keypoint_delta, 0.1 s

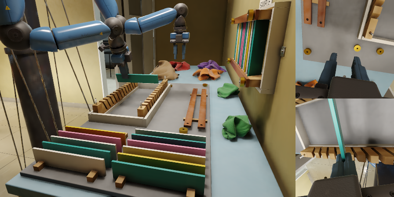R -107 187 886, 11 92 38, -25 40 -88, 5. L 166 134 1063, 0 100 0, -96 0 28, 32. Base. Camera 328, -1 32 95, 100 3 0

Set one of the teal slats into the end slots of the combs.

R515507544503492513506491522 L500500500 B500500500
